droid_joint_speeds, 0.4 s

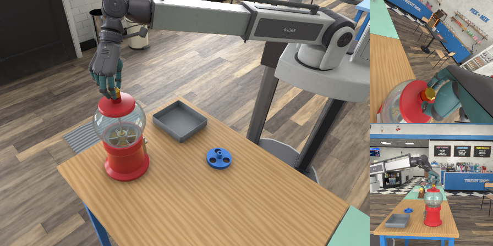R joints 46 99 287 33 -82 -64, 681 -493 352, 1 1 -100, 95 31 1, 36, tips 16 22 122, 24 72 123, 6 73 123, -8 30 72, -18 31 63. Torso joints 692. Base. Camera 1153 -5 835, -65 -34 -68, -49 87 3

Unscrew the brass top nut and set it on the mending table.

[-0.20, 0.03, -0.151, -1.02, 0.76, 2.01, 0.62, 0.000, 0.000, 0.000, 0.000, 0.000, 0.000, 0.000, 0.000, 0.000, 0.000, 0.003, 0.010, 0.000, 0.000, -0.002, 0.000, 0.000, 0.000, 0.000]
